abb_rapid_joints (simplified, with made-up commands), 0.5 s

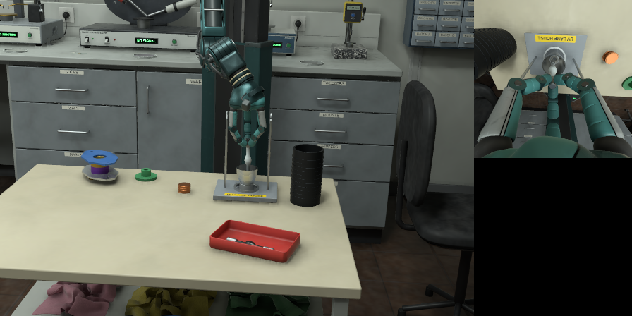R joints -35 25 81 33 -80 132, 435 327 151, -4 3 -100, -8 -100 -3, 5, tips 0 -11 151, 9 5 151, -10 6 151. Torso joints 713. Base. Camera 1868 1031 602, -85 -44 -30, -46 89 3
MoveAbsJ [-34.7,24.7,81.0,33.0,-79.5,131.6], v10, fine, tool0;
g_MoveTo 5.2;
Set_thumb [0.0,-11.3,151.4];
Set_index [8.7,5.0,151.4];
Set_middle [-9.8,5.7,151.2];
Set_torso [713.2];
Set_base [0.0,0.0,0.0];

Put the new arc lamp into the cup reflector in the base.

MoveAbsJ [-34.2,24.9,79.0,33.4,-78.3,130.2], v20, fine, tool0;
g_MoveTo 21.8;
Set_thumb [0.0,11.7,136.5];
Set_index [-20.2,-11.9,127.5];
Set_middle [19.3,-11.1,127.1];
